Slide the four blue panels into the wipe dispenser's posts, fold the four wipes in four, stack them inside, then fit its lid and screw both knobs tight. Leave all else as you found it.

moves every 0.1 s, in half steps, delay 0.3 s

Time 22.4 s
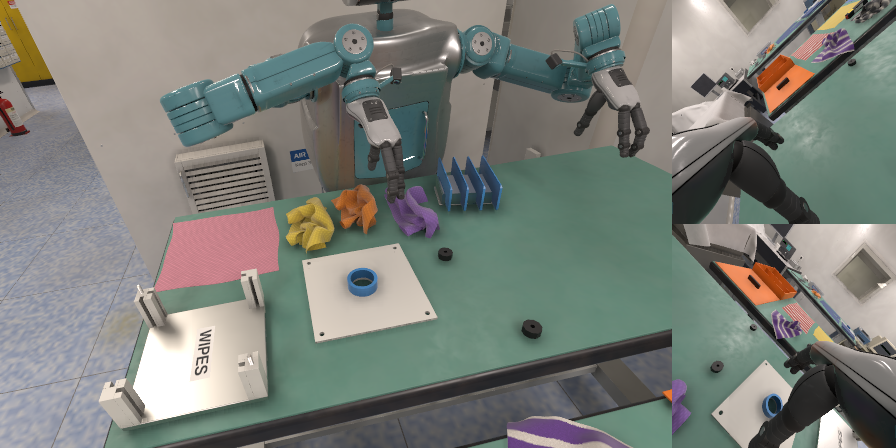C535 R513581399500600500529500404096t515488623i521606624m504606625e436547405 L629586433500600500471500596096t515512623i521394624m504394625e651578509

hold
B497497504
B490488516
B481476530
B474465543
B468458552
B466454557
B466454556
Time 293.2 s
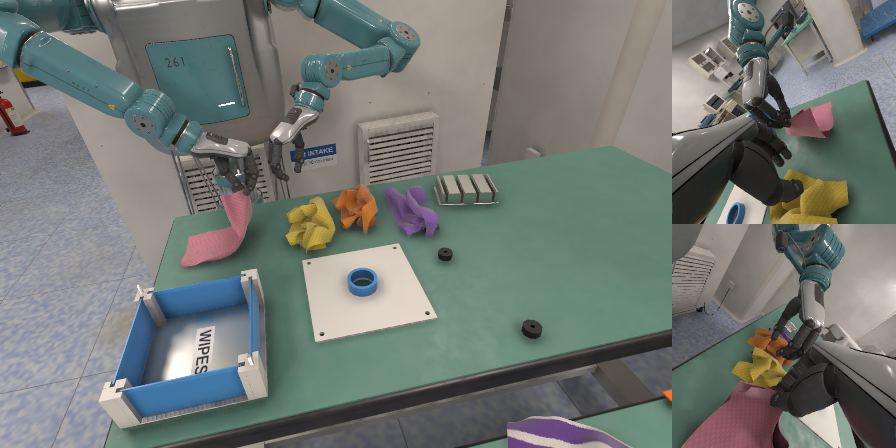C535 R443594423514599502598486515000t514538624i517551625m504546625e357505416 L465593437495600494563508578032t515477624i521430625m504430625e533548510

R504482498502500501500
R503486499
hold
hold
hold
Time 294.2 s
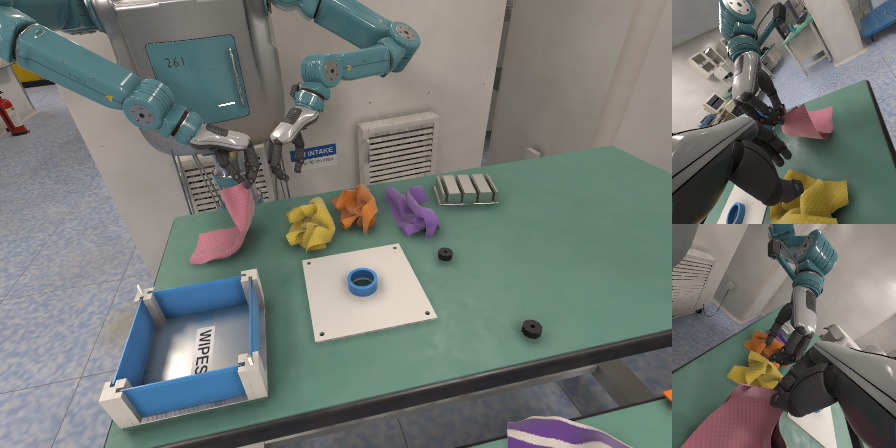C535 R444590423513599503598486515000t514538624i517551625m504546625e356503416 L465593437495600494563508578032t515477624i521430625m504430625e533548510

R492538497e481548500
R484534495499500494500e466552502
R476530494500500493500 L500500500498500499500
R470522495502500489500
R464518493501500487500
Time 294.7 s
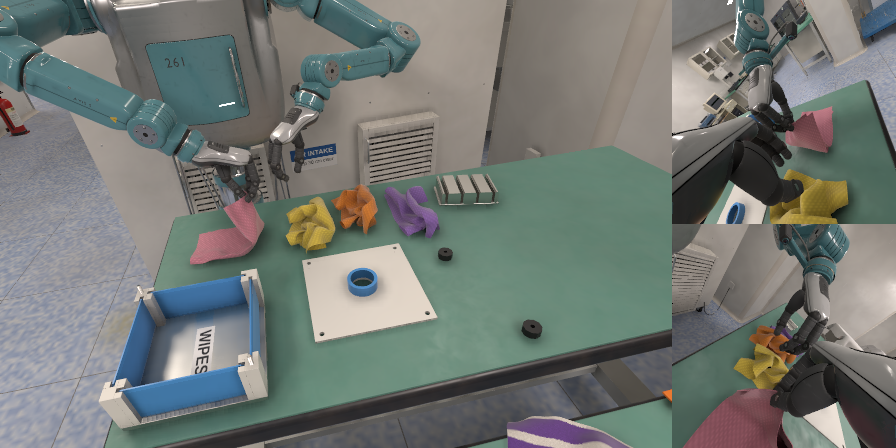C535 R443599422515599502598485515000t514538624i517551625m504546625e353514415 L465593437495600494563508578032t515477624i521430625m504430625e533548510

R461518494503500485500
R461518494503500485500
R459520493503500485500
R460520491504500483500
R460520491502500482500
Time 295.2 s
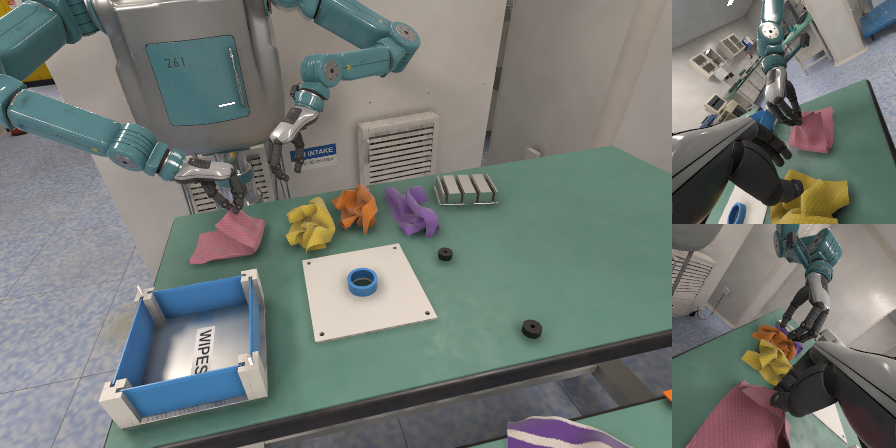C535 R434604421526597504595474515000t514538625i517550625m504546625e338529419 L465593437495600493563508577032t515477624i521430625m504430625e533548510

R462520492502500482500
R464520493501500484500
R466520494503500485500
R474516495502500489500
R483510496500500493500
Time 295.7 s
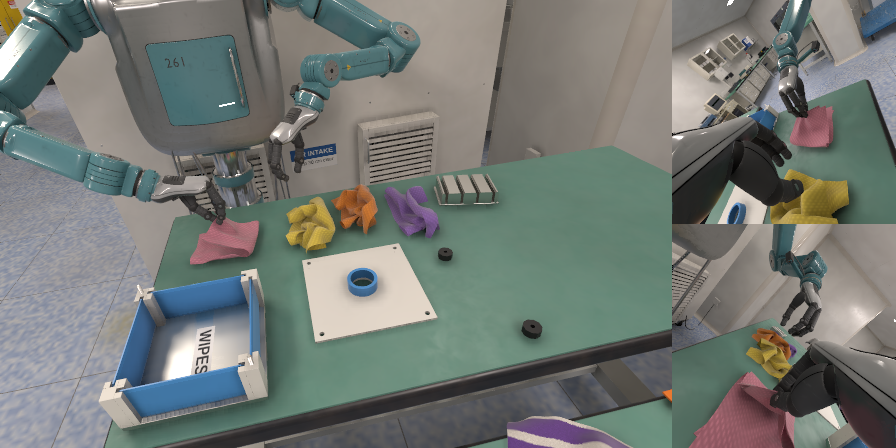C535 R424609419540591506590460514000t514538625i517550625m504546625e322547431 L465593437495600493563508577032t515477624i521430625m504430625e533548510

R492504497
R497502501501500498500
hold
hold
hold
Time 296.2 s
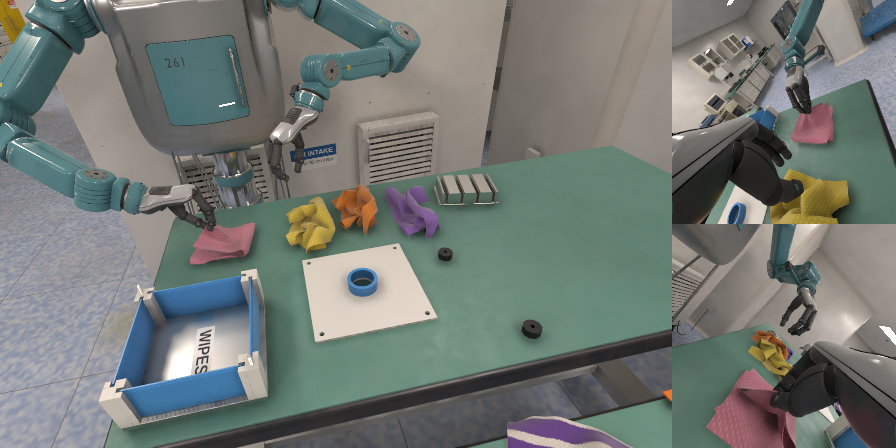C535 R419612418547588507587453514000t514538625i517550625m504546625e318555439 L465593437495600493563508577032t515477624i521430625m504430625e533548510

hold
R497504498499500497500
R491508496500500493500
R485516497502500489500
R481520497501500487500
R479520496503500485500
R480520494503500485500
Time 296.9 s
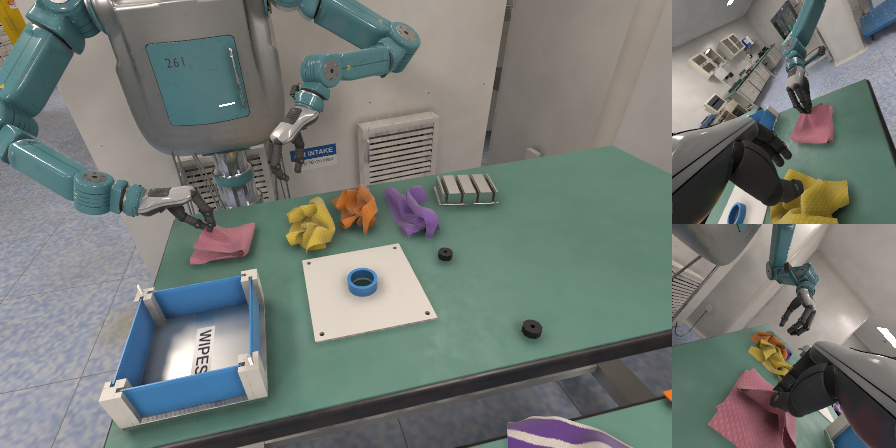C535 R419612418549587507586451513000t514538625i517550625m504546625e318556440 L465593437495600493563508577032t515477624i521430625m504430625e533548510

R483518496501500487500
R487516499500500488500
R491512499501500491500
R494508498502500494500e505504503
Re503498499
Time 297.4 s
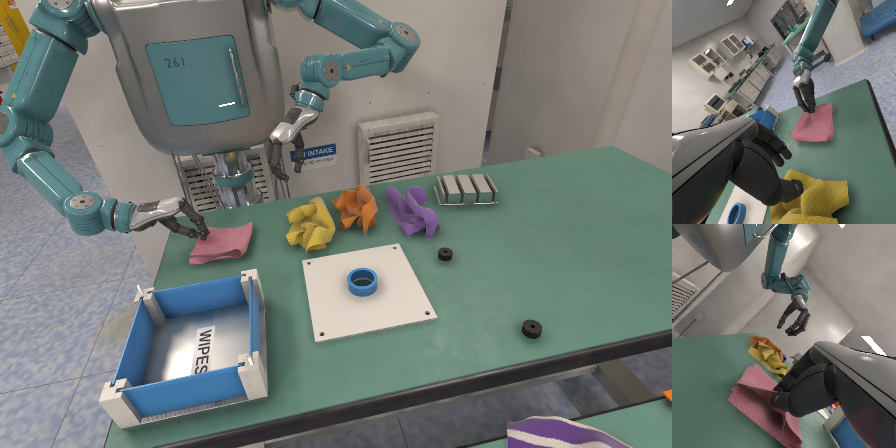C535 R414617417559580509579440512000t514538625i518550625m504546625e318563447 L465593437495600493563508577032t515477624i521430625m504430625e533548510

hold
hold
hold
Rt502516494i502487495m501497498
R497500501t502505497i503498499m500507500
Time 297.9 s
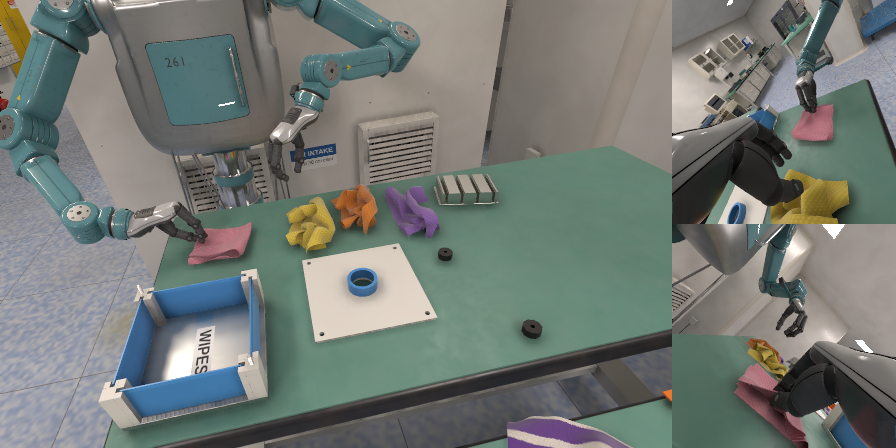C535 R413619417563577510576436512000t514538625i518550625m504546625e319565449 L465593437495600493563508577032t515477624i521430625m504430625e533548510

Rt501493499i502513500m500519502
R500498500t500489500i501517501m500516501
R500494500t500488501i501519500m500514500
R498494499t500493500i501510499m500507499
R496496500t500497500
R496496500
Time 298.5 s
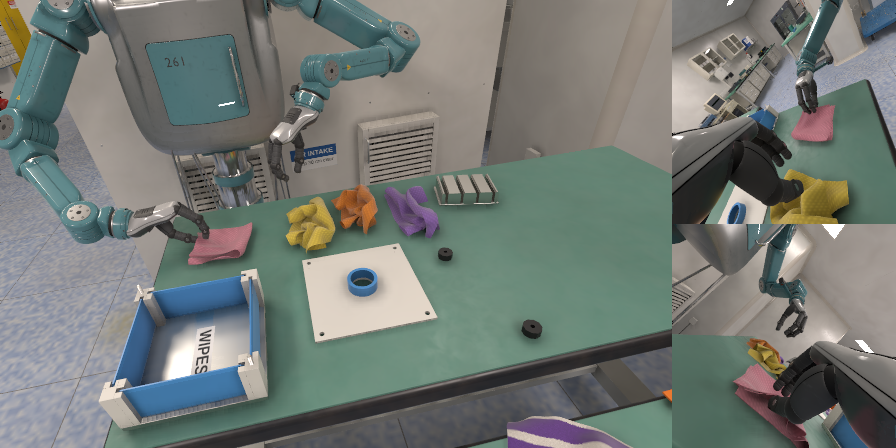C535 R413618417563577510576436512016t516531624i520561626m504562626e319565449 L465593437495600493563508577032t515477624i521430625m504430625e533548510

R494494498
R489494498
R483494496t500501500
R481494497
R477492495
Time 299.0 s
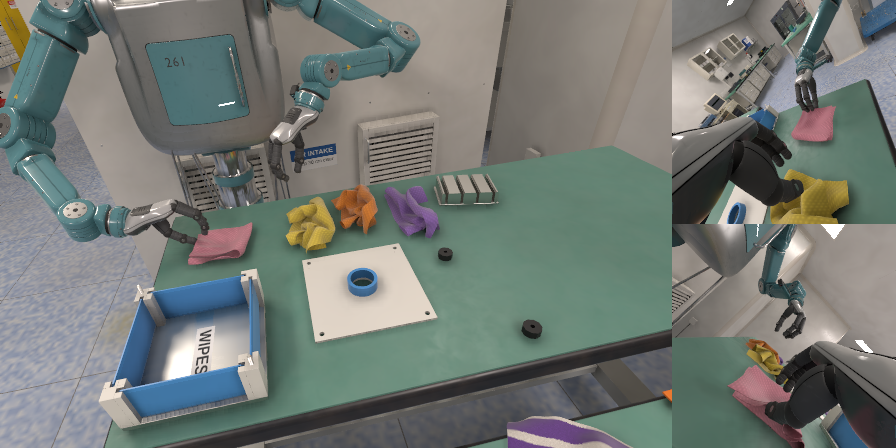C535 R411617416563577510576436512027t515526624i521568625m504567625e318564449 L465593437495600493563508577032t515477624i521430625m504430625e533548510

R474492493
R470488490501500498500
R466486490
R464484489
R464484486
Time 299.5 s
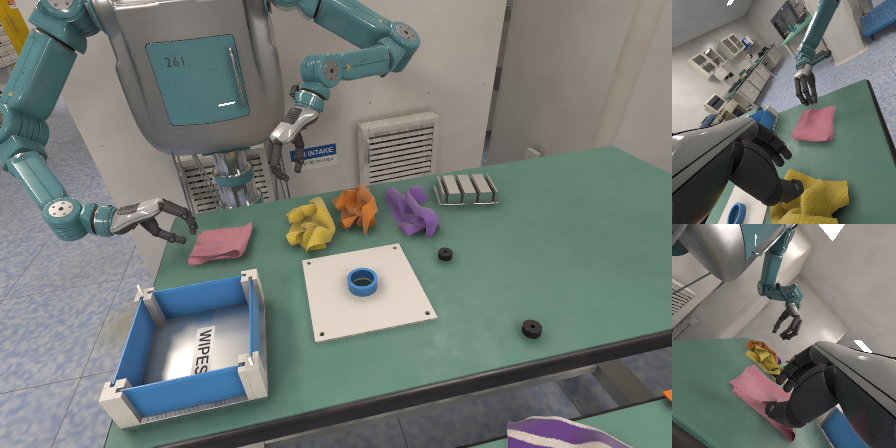C535 R405615415563577510576436512026t516527624i521568625m504567625e314562450 L465593437495600493563508577032t515477624i521430625m504430625e533548510

R463484483
R463486483
R476492489
hold
hold
